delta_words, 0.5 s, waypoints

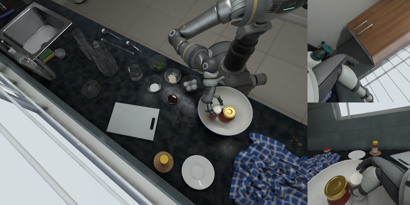R 205 761 272, 52 69 -50, -70 0 -72, 48, tips 13 8 105, 20 69 105, 5 69 105, -8 34 56, -18 33 50. L 439 351 297, -83 -17 -53, -54 -1 84, 81, tips 13 10 103, 18 -89 104, 3 -90 105, -11 -90 102, -24 -88 86. Camera 877, -12 92 38, 99 13 0

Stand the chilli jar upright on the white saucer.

R right 1 down 8 near 1 tipaway 0 close 28t500509500i500491500m500491500r500500500l500500500 L right 0
